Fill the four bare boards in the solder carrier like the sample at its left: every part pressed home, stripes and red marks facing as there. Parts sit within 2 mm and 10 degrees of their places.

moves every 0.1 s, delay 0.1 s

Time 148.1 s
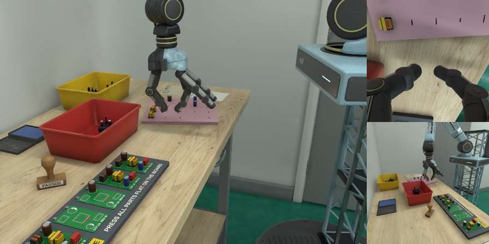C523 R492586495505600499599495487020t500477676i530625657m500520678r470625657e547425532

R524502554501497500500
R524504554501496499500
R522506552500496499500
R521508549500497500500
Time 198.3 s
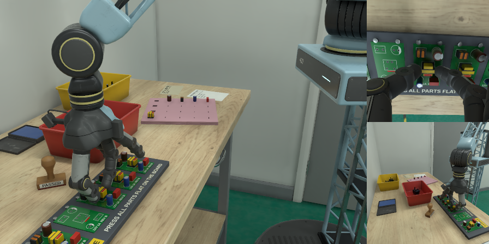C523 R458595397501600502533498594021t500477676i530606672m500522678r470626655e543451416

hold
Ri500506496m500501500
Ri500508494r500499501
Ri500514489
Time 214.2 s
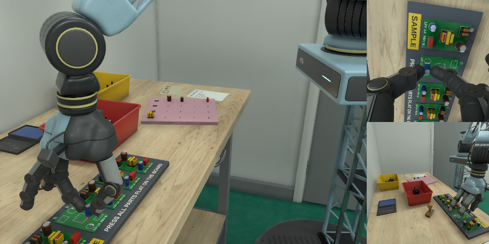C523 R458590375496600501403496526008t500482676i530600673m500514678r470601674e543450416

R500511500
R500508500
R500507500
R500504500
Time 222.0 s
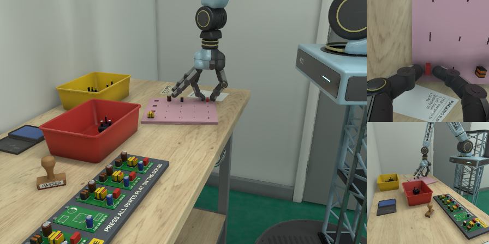C523 R523598552498600500400498502014t500480676i530623659m500517678r470625657e554418528

R499500500t500504500m500495500
Rt500504500m500495500
Rt500501500m500499500
R500499500t500502499i500501499m500495498r500498502
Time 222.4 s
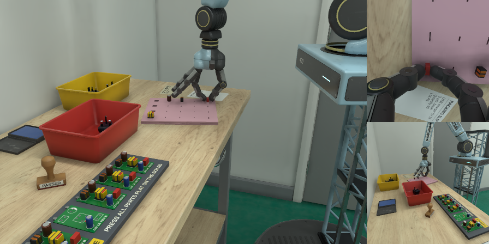C523 R523598552498600500400498502006t500484676i530622659m500513679r470625657e554418528

R500496500t500504498i500497503m500493496r500493506
R500490500i500494505
R500482499t500505498i500493505m500492497r500492506
R499473496i500494505r500492506
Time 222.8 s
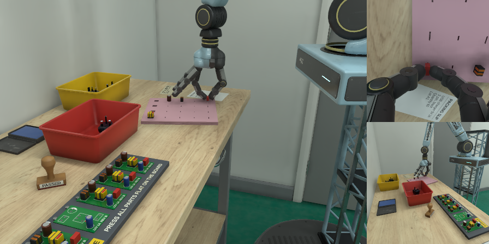C523 R523595552498600500400498502005t500484675i530619662m500512678r470619662e555417527

R497467491i500494504r500492506
R494471482500501499500i500493504r500492505
R491478473500502499500i500495503r500493504
R486485463i500494503r500495503
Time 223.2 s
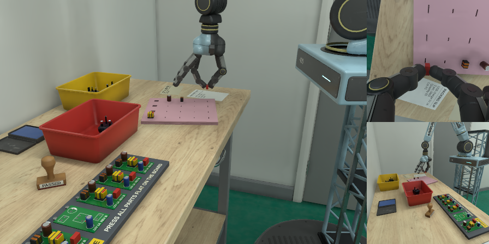C523 R522583548498600500400498502004t500484675i530610668m500512678r470610669e563409517

R484488456500502500500i500493504r500494503
R482492452500502500500
R481495450500502500500
R481498450499503500500
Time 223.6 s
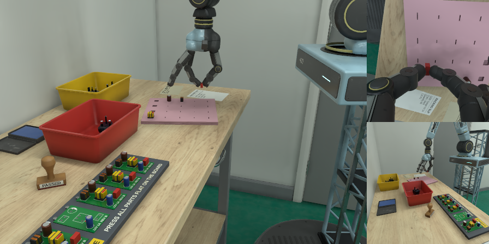C523 R515577530498600501400498506004t500484675i530603673m500512678r470602673e565406504

R482499450499503500500i500498501r500499501
R482500450500502500500
R481500450500502500500
R481500450499502500500
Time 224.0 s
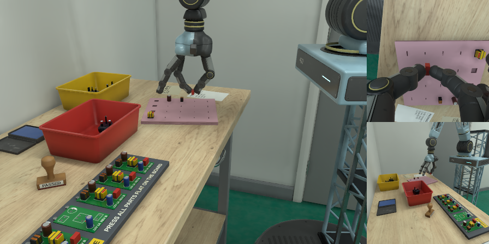C523 R507577508498600501400498509004t500484675i530600674m500512678r470601673e562406491

R481500450499502500500
R482500450499503500500
R482500449
R482500450500502500500e494507470
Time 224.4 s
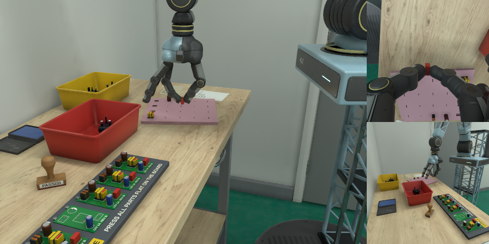C523 R498577485499600501401499513004t500484675i530600674m500512678r470601674e559408480

R481500451500503500500e494508469
R481500450499503501500e494508472
R481500450499502501500e494509474
R481500450499502500500
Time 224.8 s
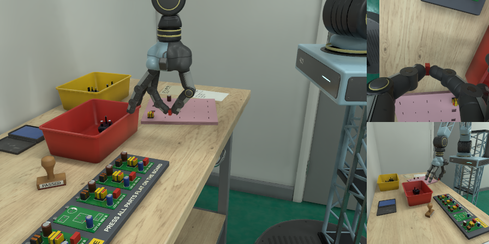C523 R490577463499600501402499517004t500484675i530600674m500512678r470600674e557412466

R481500450500502500500
R481500450500502501500
R482500450499503501500
R481500450499503500500
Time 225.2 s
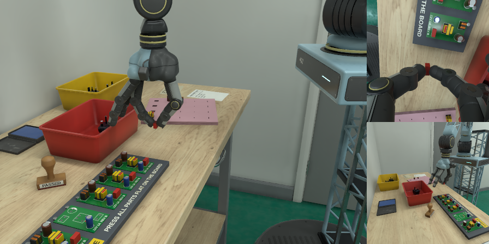C523 R482577441499600501402498520004t500484675i530600674m500512678r470600674e554417454

R481500451500502500500
R481500450500502501500
R482500450499502501500
R481503450499502500500
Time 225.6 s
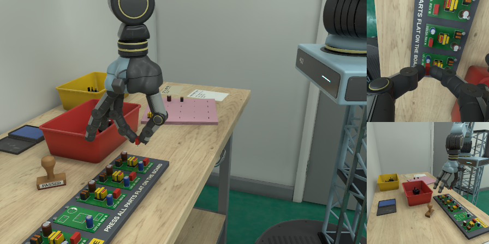C523 R474577419499600501403498524004t500484675i530600674m500512678r470600674e551424442

R481507451500503500500
R482513451500503501500
R483516454499502501500
R485518462499502501500
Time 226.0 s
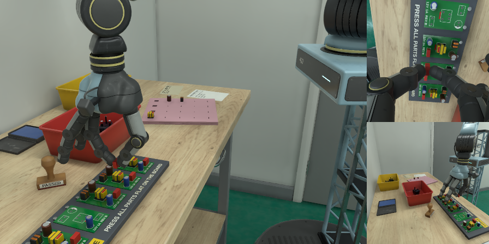C523 R466580397499600501404499528004t500484675i530600674m500512678r470600674e547434430

R488518470
R493514479
R495509488499501500500
R498504495
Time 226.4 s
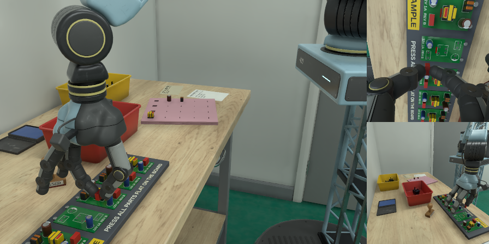C523 R460587383499600501405498530004t500484675i530600674m500512678r470600674e543445422

hold
hold
hold
hold
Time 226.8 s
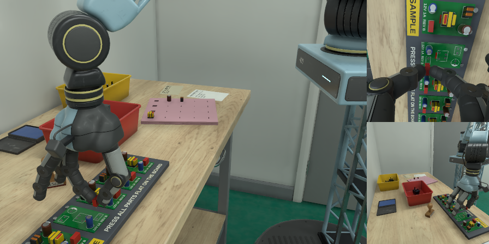C523 R460589382499600500405499531004t500484675i530600674m500512678r470600674e542446421

hold
R500506501501500502500
R500513501501500504500
R500514500
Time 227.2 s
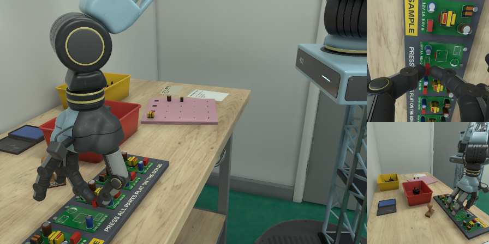C523 R460590382497600501405497531004t500484675i530600674m500512678r470600674e542447421

R500511500
R500509500
R501508500
hold
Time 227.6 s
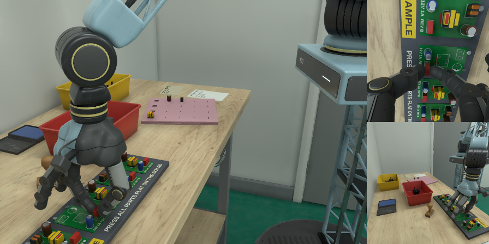C523 R460595382495600501405495531004t500484675i530600674m500512678r470600674e542449419

hold
R500500500
hold
Rt500504499m500494498
